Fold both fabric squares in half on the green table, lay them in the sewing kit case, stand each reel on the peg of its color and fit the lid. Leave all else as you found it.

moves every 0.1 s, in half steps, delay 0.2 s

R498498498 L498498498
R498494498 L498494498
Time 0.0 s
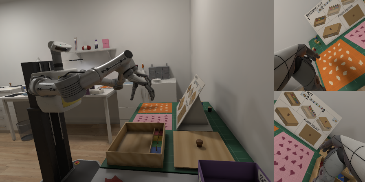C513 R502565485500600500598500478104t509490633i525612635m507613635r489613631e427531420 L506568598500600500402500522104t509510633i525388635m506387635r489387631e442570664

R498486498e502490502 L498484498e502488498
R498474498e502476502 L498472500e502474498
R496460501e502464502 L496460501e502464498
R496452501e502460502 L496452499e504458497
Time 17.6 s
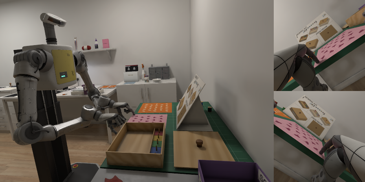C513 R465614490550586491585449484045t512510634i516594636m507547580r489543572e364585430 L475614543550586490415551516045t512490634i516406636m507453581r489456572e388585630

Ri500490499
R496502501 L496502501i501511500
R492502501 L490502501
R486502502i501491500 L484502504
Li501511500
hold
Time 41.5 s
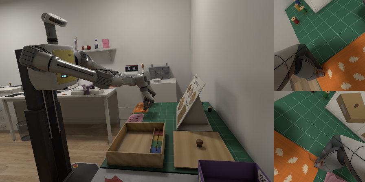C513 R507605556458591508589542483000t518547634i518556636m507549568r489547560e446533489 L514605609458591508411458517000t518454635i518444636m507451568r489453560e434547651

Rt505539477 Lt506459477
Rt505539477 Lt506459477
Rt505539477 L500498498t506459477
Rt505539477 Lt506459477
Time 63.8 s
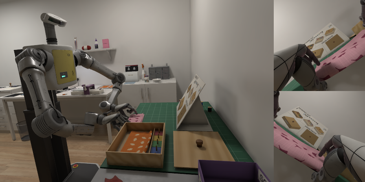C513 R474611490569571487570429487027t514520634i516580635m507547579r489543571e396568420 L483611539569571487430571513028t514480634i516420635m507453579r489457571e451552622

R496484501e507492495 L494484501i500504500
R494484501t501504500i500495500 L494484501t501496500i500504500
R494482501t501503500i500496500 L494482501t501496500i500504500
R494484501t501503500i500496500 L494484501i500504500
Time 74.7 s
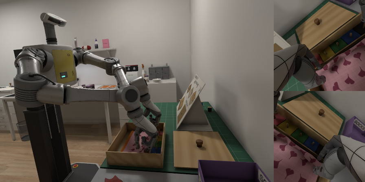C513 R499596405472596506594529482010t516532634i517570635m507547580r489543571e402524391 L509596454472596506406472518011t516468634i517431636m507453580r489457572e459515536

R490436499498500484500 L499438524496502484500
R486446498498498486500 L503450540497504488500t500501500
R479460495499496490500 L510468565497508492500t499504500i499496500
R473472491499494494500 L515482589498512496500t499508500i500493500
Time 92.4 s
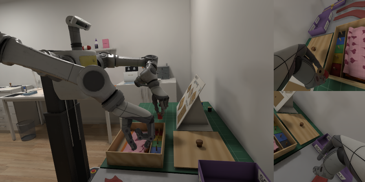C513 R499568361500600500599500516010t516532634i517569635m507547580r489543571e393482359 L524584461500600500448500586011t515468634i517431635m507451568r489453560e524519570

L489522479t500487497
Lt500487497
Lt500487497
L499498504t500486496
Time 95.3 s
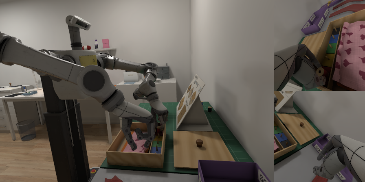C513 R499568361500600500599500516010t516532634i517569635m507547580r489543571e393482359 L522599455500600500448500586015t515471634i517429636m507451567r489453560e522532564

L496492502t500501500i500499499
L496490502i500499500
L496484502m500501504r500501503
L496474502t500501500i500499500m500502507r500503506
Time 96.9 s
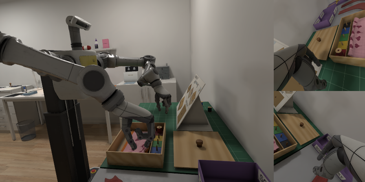C513 R499568361500600500599500516010t516532634i517569635m507547580r489543571e393482359 L533586488500600500443500582027t514479634i517419635m507453580r489456571e518517600

L536498606500494500500
L536498606500494500500
L534498609500494500500
L534500609502494500500
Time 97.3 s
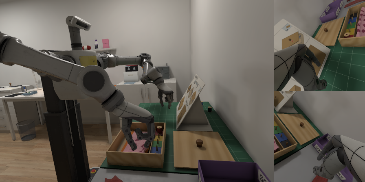C513 R499569361500600500599500516010t516532634i517569635m507547580r489543571e393483359 L541586510500600499440501580027t514479634i517419635m507453580r489456571e509512618

L536500606502494502500
L536500606500494502500e456460550
L536498606500494500500e457458544
L536498606500494500500
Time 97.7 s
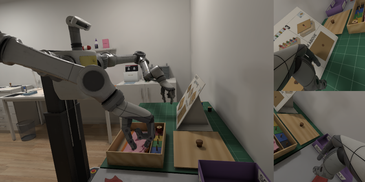C513 R499568361500600500599500516010t516532634i517569635m507547580r489543571e393483359 L549586533500600500436500577027t514479634i517419635m507453580r489456571e499505631

L536498606500494500500
L534500607502494500500
L536498606502494500500
L541498604500494500500
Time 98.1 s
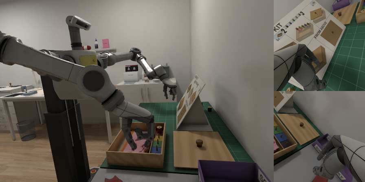C513 R499568361500600500599500516010t516532634i517569635m507547580r489543571e393483359 L557586556500600499433500574027t514479634i517419635m507453580r489456571e490497639

L549500597500492500500
L568502578502492500500
L587506551502494500500e542500464
L599508520502494500500e562514448
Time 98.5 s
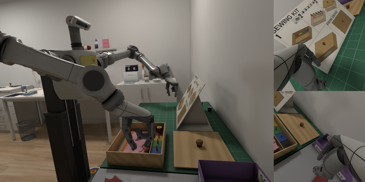C513 R498568361500600500599500516010t516532634i517569635m507547580r489543571e393483359 L566586577500600499429500571027t514479634i517419635m507453580r489456571e488493640

L606508494502494500500
L609508482502494500500
L602508479502494498500
L582508481502496498500
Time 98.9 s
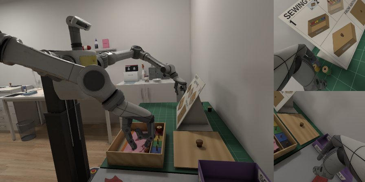C513 R499568361500600500599500516010t516532634i517569635m507547580r489543571e393483359 L588588581499600499426500568027t514479634i517419635m507453580r489456571e501499628

L559506484
L529504492502498500500
L508500497
hold
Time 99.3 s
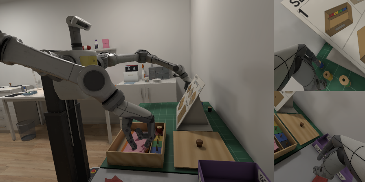C513 R499568361500600500599500516010t516532634i517569635m507547580r489543571e393482359 L604590577499600500425500566027t514479634i516419635m507453580r489456571e509507619

L496498501500500498500
hold
hold
L498520500e508510487
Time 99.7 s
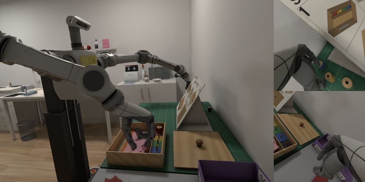C513 R498568361500600500599500516010t516532634i517569635m507547580r489543571e393483359 L605590577500600500424500566027t514479634i516419635m507453580r489456571e509506619

L498540500
L498546500
L498542500
L498538500
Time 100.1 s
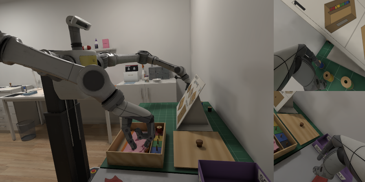C513 R499568361500600500599500516010t516532634i517569635m507547580r489543571e393482359 L605595577500600500425500566027t514479634i516419635m507453580r489456571e510510617

L496532501
L496518501
hold
hold
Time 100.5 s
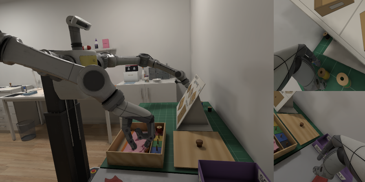C513 R499568361500600500599500516010t516532634i517569635m507547580r489543571e393482359 L605603577500600500425500566027t514479634i517419635m507453580r489456571e511515615

Lt500499500i500501500
Lt501495500i500504500
hold
Li500504500
Lt501497500i500504500
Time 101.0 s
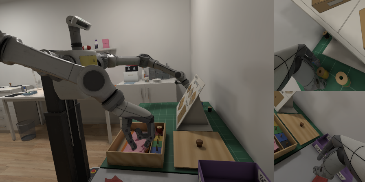C513 R499568361500600500599500516010t516532634i517569635m507547580r489543571e393482359 L605603577500600500425500566022t514476634i517422635m507453580r489456571e511515615

Li499504500
Lt500497500i499504500
Lt501497500i500504500
Li500505500
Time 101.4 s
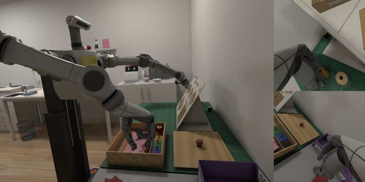C513 R499568361500600500599500516010t516532634i517569635m507547580r489543571e393482359 L605603577500600500425500566017t515473634i516426635m507453580r489456571e511515615

Lt500497500i500505500
Li500505500
Lt500501500i500502499
Lt500495499i501506498m500500499r500500499
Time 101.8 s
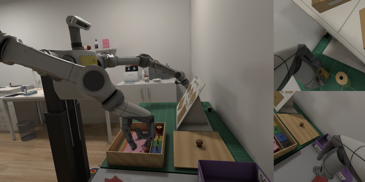C513 R499568361500600500599500516010t516532634i517569635m507547580r489543571e393482359 L605603577500600500425500566013t515470634i516430636m507453580r489456571e511515615

Lt501489497i502511496m500500497r500500497
Lt501485496i502512496
Lt501486497m500500497r500500497
Lt501487497m500500497r500500497
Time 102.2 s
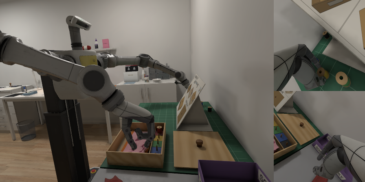C513 R499568361500600500599500516010t516532634i517569635m507547580r489543571e393482359 L605603577500600500425500566011t515470634i517432635m507453577r489456569e511515615

Lt501487497i502512497m500500497r500500497
Lt501487497m500500497r500500497
L498494500t501487497m500500497r500499497
L498472500t501488496i501513496m500500497r500499497
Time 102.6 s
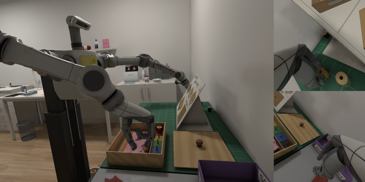C513 R499568361500600500599500516010t516532634i517569635m507547580r489543571e393482359 L605603577500600500425500566011t515469634i517432635m507453574r489456565e511515615

L496448502t501488497m500500497r500499497
Re504508498 L484434504t501488497m500500497r500499498e490452517
L470432506t501488497m500499497
L445442511500504500500t501487496r500498499
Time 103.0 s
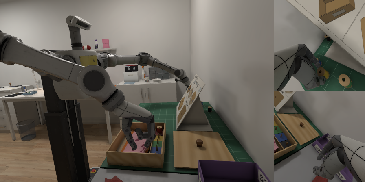C513 R499568361500600500599500516010t516532634i517569635m507547580r489543571e393482359 L604595577500600500424500566011t515469634i516432635m507453570r489455561e509508618

L419458516500508500500t501487496m500499499
L402474521500510500500t501488497e441454562
L392484520498512502500t501488497e439460558
L390488506498512502500t501488497
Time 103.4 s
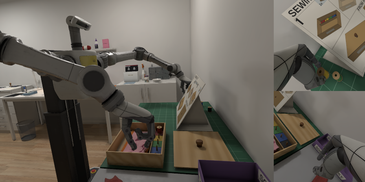C513 R499568361500600500599500516010t516532634i517569635m507547580r489543571e393483359 L589585580501600501427500569011t515469633i516432635m507452568r489453560e499496630

L392490490500510502500t501488497
L406490458500512502500t501488497
L424494427498514502500t501488497
L443500404498514502500t501488497
